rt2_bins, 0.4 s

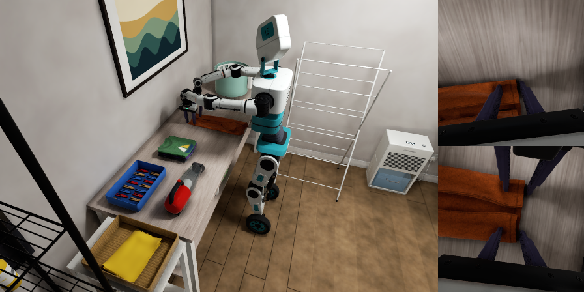R 608 -85 19, 0 16 -99, 100 0 0, 45. L 608 32 20, 0 -16 -99, 100 1 0, 45. Base. Camera -171 1518 1111, 27 -73 -62, -94 -35 0

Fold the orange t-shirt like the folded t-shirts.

0 128 128 126 128 128 128 165 128 128 127 128 128 128 165 128 128 128
